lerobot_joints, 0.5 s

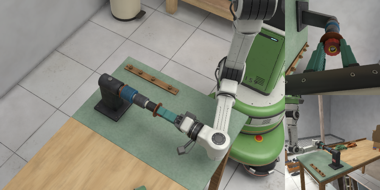R joints -33 -11 14 97 -86 -110 162, 615 -143 150, 0 -100 0, 39 0 92, 35. Torso joints 520. Base. Camera 1232 259 1256, -47 -37 -80, -58 82 -4
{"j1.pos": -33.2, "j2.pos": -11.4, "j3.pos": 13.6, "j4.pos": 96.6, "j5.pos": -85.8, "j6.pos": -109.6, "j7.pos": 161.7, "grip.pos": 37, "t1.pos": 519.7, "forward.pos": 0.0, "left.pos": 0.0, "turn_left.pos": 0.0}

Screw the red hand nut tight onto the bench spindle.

{"j1.pos": -32.7, "j2.pos": -11.9, "j3.pos": 13.2, "j4.pos": 96.8, "j5.pos": -85.8, "j6.pos": -109.0, "j7.pos": 116.4, "grip.pos": 53, "t1.pos": 519.7, "forward.pos": 0.0, "left.pos": 0.0, "turn_left.pos": 0.0}
